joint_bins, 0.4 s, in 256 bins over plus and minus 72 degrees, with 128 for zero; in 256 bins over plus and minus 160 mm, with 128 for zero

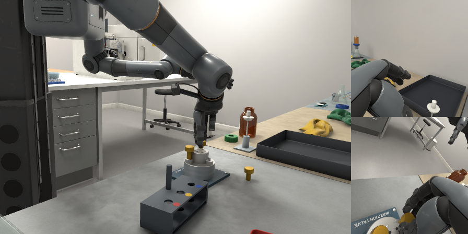R joints 40 69 -70 113 93 -38 -49, 448 -164 98, 0 -1 -100, 8 100 -1, 16, tips 18 31 123, 25 62 124, 6 65 124, -13 41 57. L joints -12 34 -24 117 -1 -21 75, 540 152 216, 43 -64 -64, -90 -29 -33, 96, tips 17 13 122, 29 -106 123, 6 -107 125, -18 -107 121. Torso joints 772. Base. Camera 341 -971 337, 4 98 -21, 100 -3 4

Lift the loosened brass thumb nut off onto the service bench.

142 103 130 98 147 69 49 3 128 128 128 128 128 128 128 128 128 128 128 128 128 128 128 128 128 128 128 255 128 128 128 128 128 128 128 128 128 128 128 128 128 128 128 128
